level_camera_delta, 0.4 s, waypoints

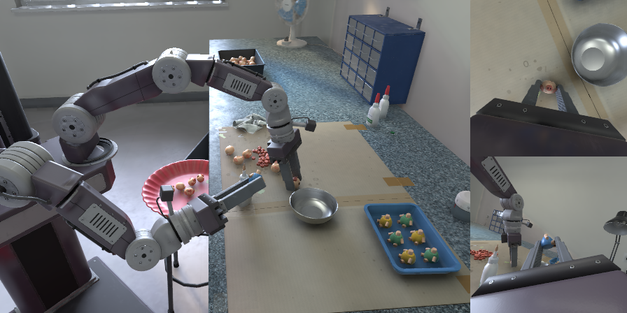R 35 429 561, 85 -24 47, 31 -48 -82, 31. L 159 578 762, 26 96 -8, -52 7 -85, 38. Camera 1361, -1 54 84, 100 2 0

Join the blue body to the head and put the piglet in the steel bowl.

R498504496481505493469 L497465500500501500491
